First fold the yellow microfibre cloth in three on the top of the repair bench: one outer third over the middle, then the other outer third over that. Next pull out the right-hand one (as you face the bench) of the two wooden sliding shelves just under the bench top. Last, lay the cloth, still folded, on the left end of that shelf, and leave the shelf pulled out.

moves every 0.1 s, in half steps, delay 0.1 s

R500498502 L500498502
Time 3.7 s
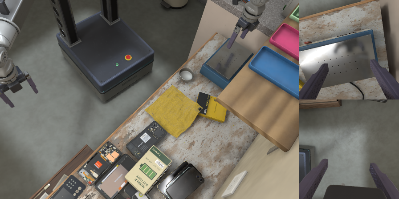C562 R405711360500600500424500435080e408648385 L609711436500600500576500565080e593648456

hold
R506498501 L498498498498498500500
R524498497498500498500 L491498487496492503500
R548496495495498495494 L483498475495484505495
R572496492492498491500 L476498460491474508500
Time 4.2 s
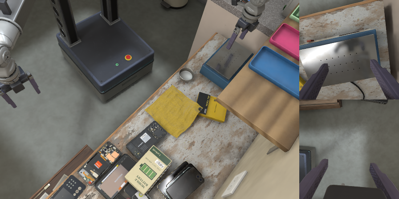C562 R410711359502600499424500435080e411648385 L607711434498600498572503569075e592648454

R588496491490498490490 L470496451489466508496
R596494489490498490500 L467496447490464510500
R598494491490498490496 L465494446490466510497
R596494489490498490500 L465494446492466512500
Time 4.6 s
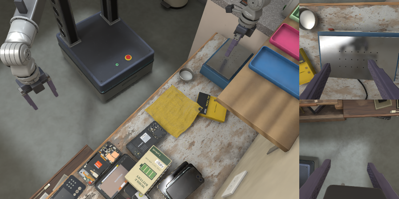C562 R430711357509599492425501434066e424648388 L600711422493599490552512584068e589648449

R596492489490498490496 L465494448492466512496
R598492489490498490500 L465492446493466514500
R598490489490498490496 L465492446491464514497
R596490489490498490500 L467490447493464514500
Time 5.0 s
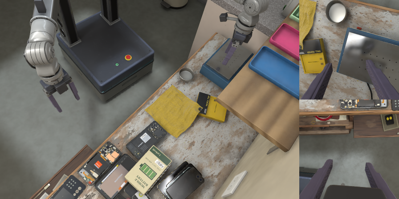C562 R448710355515598485426501433059e434648389 L594710412488598483531520593061e587648444

R594490489490498490496 L466490450493466516496
R596488491490498490500 L465488446493466518500
R594488489490498490496 L467488447493468518497
R596486489490498490500 L465488446495468517500
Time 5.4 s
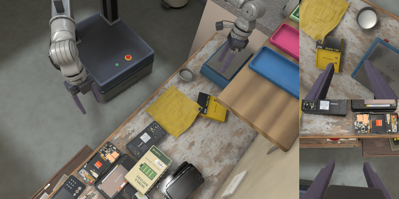C562 R471708352523595478427501431050e451648390 L585708399481595474500527596054e583648436

R596486489490498490496 L465488448495468517496
R596486491490498490500 L465486446495466517500
R596484489490500490496 L467484447496468519497
R596484489490498490500 L465484448496468521500
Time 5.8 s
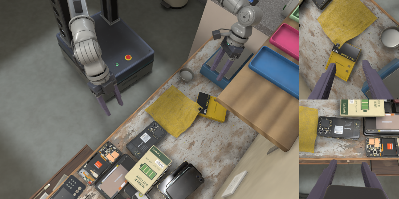C562 R491706349529591471428502431042e465648391 L578706387476591466474527593047e580648430

R596482489490498490496 L465484448496468521496
R592482492490498490500 L465482448498470521500
R594482491490498490496 L465482448498470521497
R594480489490498490500 L465482448498470523500
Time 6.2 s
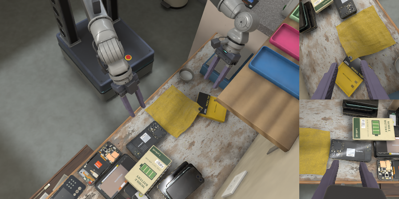C562 R511703347536587465429501430034e479648392 L571703376471586459450523583040e576648423

R594480489488498490496 L465480448498470523496
R592480490488498490500 L467480447498470523500
R594478491490498490497 L465478448499470525497
R594478491490498490500 L465478448499472527500
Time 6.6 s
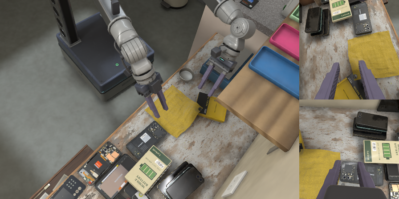C562 R531699344542581459430501429027e493648392 L563699364466581452429512570033e573648417

R590478490490500492500 L468478451501474524500
R570482492491500494500 L474482462500480518500
R546486497495498495500 L483486475500486512500
R522490500497498496500 L489490488
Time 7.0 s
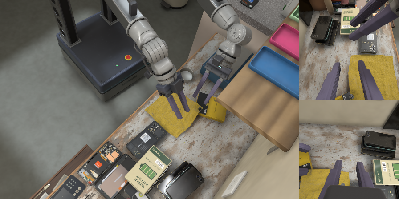C562 R547696342547576455431500428027e504648392 L558696355463576447418501558033e570648412

R506494501500500498497 L498494498500498502497
L500496502500500500497
hold
hold
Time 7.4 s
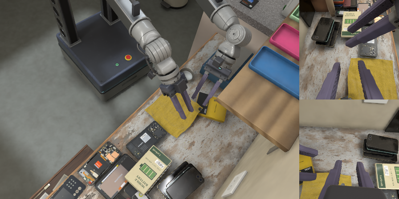C562 R548696342547576455431500428027e505648392 L558696355463576447418500557033e570648411

hold
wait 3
R499496504498500500500 L498496502
hold
hold
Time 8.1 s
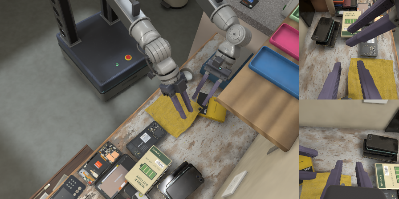C562 R547696342547576455431500428024e505648392 L558696355463576447418500557030e570648411

hold
R498498502 L500498502
R498506502e498510500 L500504502e502510502
R498518502e498522500 L498516502e502522502
R500530500e500536500 L498530502e500536502
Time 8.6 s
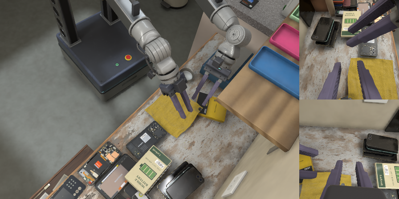C562 R547698343547576455431500428024e505650392 L558698355463576446418500557030e570650411

R500542500e502540498 L500542502500500500500e500540498
R500552502e503546495 L500552502e499546494
R500554502e503546495 L500554502e497546495
R498552502e504546497 L498552502e497546496
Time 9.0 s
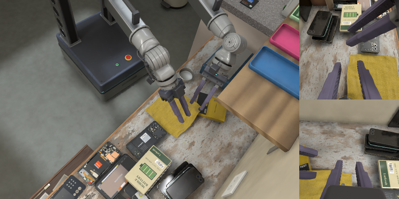C562 R547706342546577455431500428024e505657392 L558707355463577447418500557030e570657411

R498548502e500544498 L498548502e500544500
R498550502e500544498 L498548502e500544498
R500548502e500546498 L500548502e500546500
R500548502e502544498 L500548502e500544498
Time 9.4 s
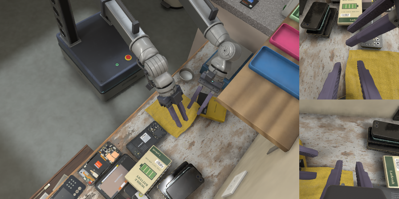C562 R547718342546577456431500428024e505670392 L557718355463577448418500557030e569670411

R500550502e502546498 L500550502e500546498
R498550502e502546498 L500550502e500546498
R498548502e500546500 L500548500e500546500
R498548502e500544500 L498548502e500544500
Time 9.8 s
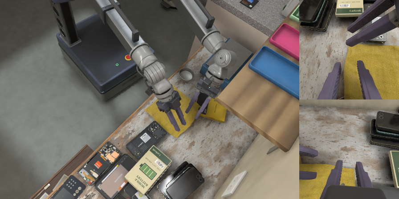C562 R547727342546577456431500428024e505677392 L558727355464577448418500557030e569677411

R500548502e500544498 L498548502e500544500
R500542502e498544500 L500542502e502544502
R500532502e495540503 L500530500e505540505
R498516502e496524503 L500516502e503524504
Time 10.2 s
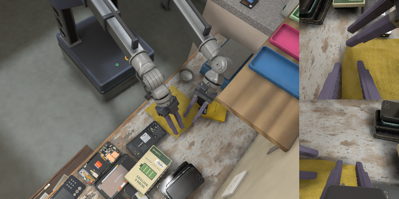C562 R547736343547576455431500428024e505687392 L558736355463576447418500557030e570687411

hold
hold
R500496500
hold
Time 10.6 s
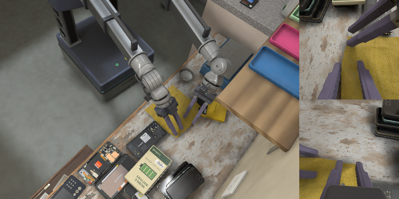C562 R547738343547576455431500428024e505690393 L558738355463576446418500557030e570690411

hold
R500504500503498504500 L502502498504496497500
R502512498507498507500 L503510495507492495500
R503520495513498512500 L503518493513490491500
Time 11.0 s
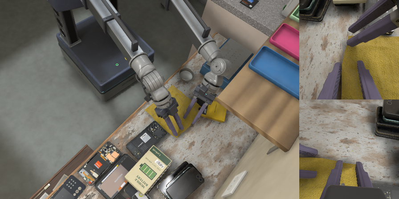C562 R547739342545578457431500427024e506690390 L558739354466578447416500555030e569690410

R504524497513498514500 L505524495516490491500
R504520499513498514500 L504520497516494491500
R500514502510498510500 L500514500513498491500
L498506502507500495500
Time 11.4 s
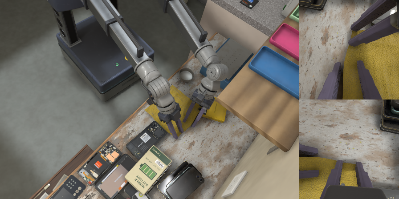C562 R548744341539585465432500426024e511690385 L559743353473585455414500551030e565690405

R498502502
hold
hold
hold
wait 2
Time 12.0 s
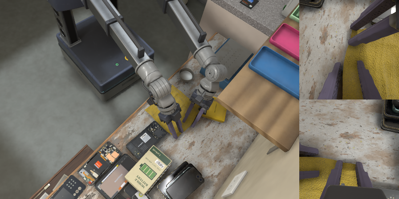C562 R548744341538585465432500426024e511690385 L558744354474586455414500551030e565690404

hold
R500502500500500502492 L502502500502500500494
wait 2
L500500500500500498500
R500502500502500502490
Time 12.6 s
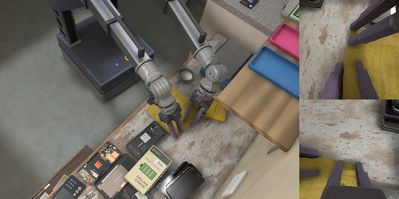C562 R548744342538585465432500426019e511690385 L558744354473586456414499551024e565690404

hold
R498502498500500502510 L504502499
hold
hold
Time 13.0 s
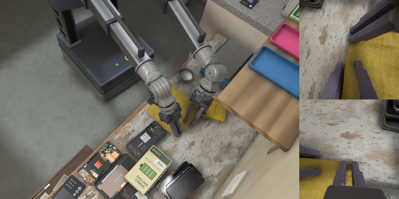C562 R548744342538585465432500426009e511690385 L558744354474586456414500551024e565690404

hold
hold
hold
R502502500502500502490 L502502500500500498490
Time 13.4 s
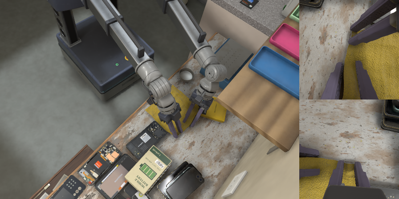C562 R548744342538585465432500426019e511690385 L558744354474586456414500551024e565690404

R504502501502500500490 L500502502500500498490
R507502503502500500490 L496502503500500500490
R507502505500500502500 L495502505
R507502505500500502495 L493502505
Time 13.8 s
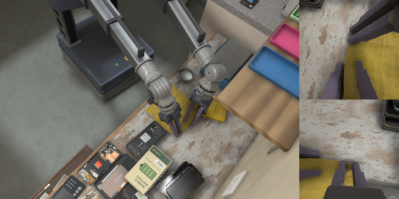C562 R548744342538586465432500426009e511690385 L557744354474586455414500551020e564690405

R509502506 L495502505500500500492
R507502505 L493502505502500500493
R507502505 L495502505
R507502505 L493502505
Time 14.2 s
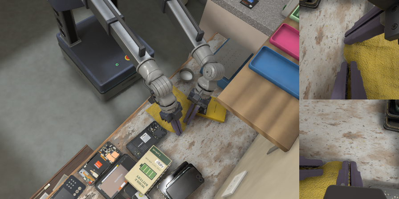C562 R549744343538586465432500427002e512690386 L556744355474586456414500551004e563690406

L495502503500502500495
hold
L498502500
hold
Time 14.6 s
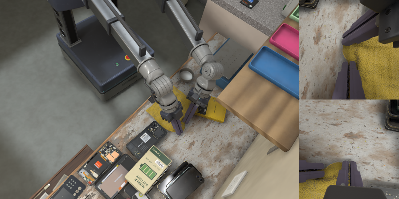C562 R549744343538586465432500427002e512690386 L555744356474586455414500551002e562690406

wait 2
R502496502497500496500 L498496500499502506500
R501490504495500493500 L496488501499506515500
R497478507489500488500 L493476505496510523500
R492468510485500485500 L490464510494514530500
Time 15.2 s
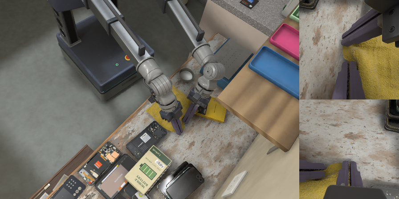C562 R550743344541583463432500427002e510690389 L555743356467583456416494553002e567690407

R485464515484500483500 L486456513490518531500
R482468520487500484500 L481456518489520529500
R478486523495500495500 L474476525497524515500
R476506523503500505500 L467500531504524501500
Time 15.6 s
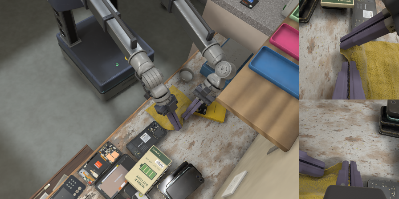C562 R547737346549575455432500427002e503690396 L552736358447573456424483563002e574690408

R482514514508500509500 L474516522509518492500
R493514505508500509500 L486518511510508488500
R498508502505500505500 L497512505
hold
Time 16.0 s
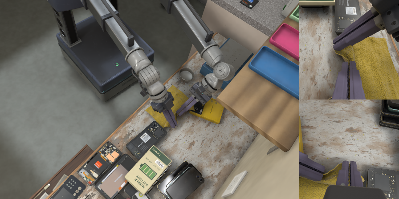C562 R544740349545579458432500427002e502690397 L547738362445576466432482571002e571690406

R498498502500500500500
hold
L500498502500502500500
hold
hold
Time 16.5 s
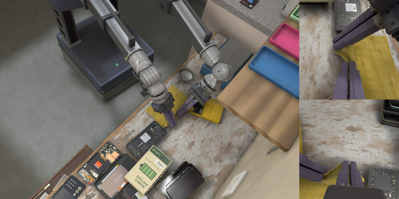C562 R544740349545580459432500426002e503690396 L547739362446577468432482571002e571690406

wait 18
R500498502500500500518 L498498500500500500518
hold
L500496502
L500496502
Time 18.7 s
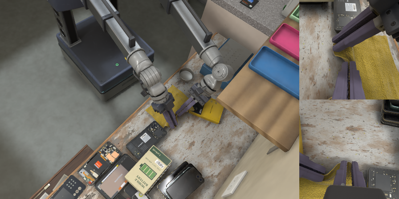C562 R544740349544580459432500426018e503690396 L547739362446578468432482571004e571690405

hold
hold
R500494500498500498500 L498498502
R500484500493500493500 L493498507
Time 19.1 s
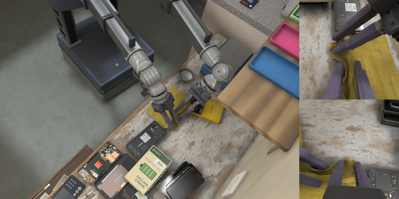C562 R544740349544580459432500426020e503690396 L547739362446578468432482571020e571690405

R502474500489500488500 L488496513505502503500
R502470500487500486500 L485496515509502504500
R502468500487500484500 L483498518511504506500
R500468500487500486500 L480498520511504504500
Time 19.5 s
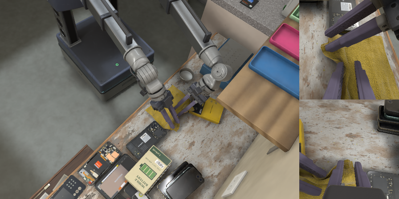C562 R544735349552571452432500426020e499690400 L545739365443578473434476571020e570690405

R498472502489500488500 L480500520509504502500
R499478504492500491500 L481502518508504500500
R497484505495500495500 L485504515510504498500
R497490505497500496500 L488506511509502496500
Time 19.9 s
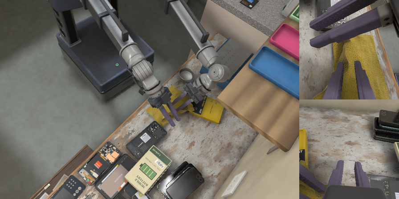C562 R544731349556565449432500426020e496690403 L541740368442579479436472571020e567690405

R497492505498500498500 L489506508507502495500
R497492505498500498500 L495506507500500492500
R497494505 L497506505494498491500
R495494505
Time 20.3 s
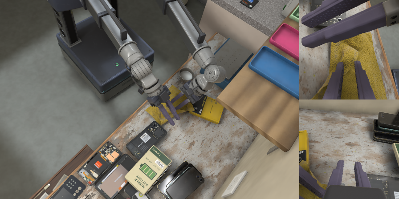C562 R543730350557563448432500426020e495690404 L540742370446582482435473571020e564690404

R493494507500500498500 L498498502498498498500
R488494513503502495500 L500496502498500502500
R485496515510504490500 L500492502499500504500
R485498515519508484500 L498488500497500507500
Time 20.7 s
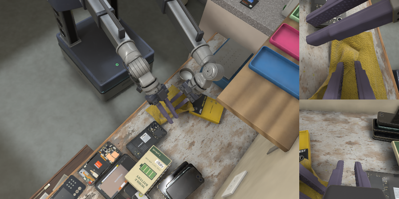C562 R541729352559563449431505428020e492690406 L539741370446582479434475571020e563690406

R484500513527510480500 L498486500496500509500
R487500515531512480500 L500486502496500509500
R488500513531510480503 L502486502496500509500
R490500512531510482500 L500484502496500509500
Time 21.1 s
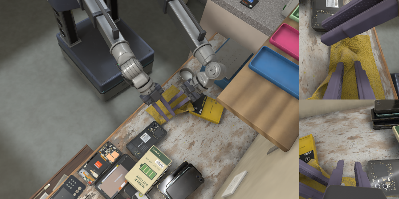C562 R538730354564563457428530437020e486690404 L539739370441578477436473572020e566690407

R490500512533510483500 L498484502498500509500
R490500512533508483500 L498484500498500509500
R490500510534508485500 L500484500495500507500
R490500512534506487500 L500484502495500507500
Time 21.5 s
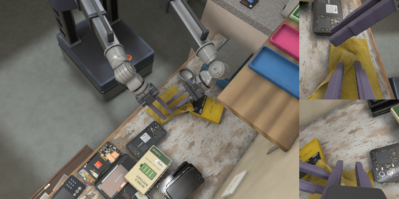C562 R536731356569564467429550450023e483690401 L539737370437574476437470572020e568690408

R490500512536506489500 L501484504495498507500
R490500512537506491500 L499484506495498507500
R491500514537506493500 L500484510493498505500
R491500514538506495500 L501486514493498504500
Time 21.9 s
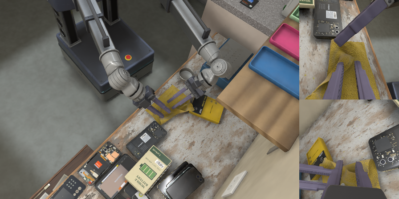C562 R534731359574566483433568472023e478690393 L539734371434569472438470573020e570690411

R490500512536506495503 L500490518492498502503
R490500512538506497500 L498492521492498500500
R490500512538506498500 L498494521491496498504
R490500512537506501500 L500496520493496497500
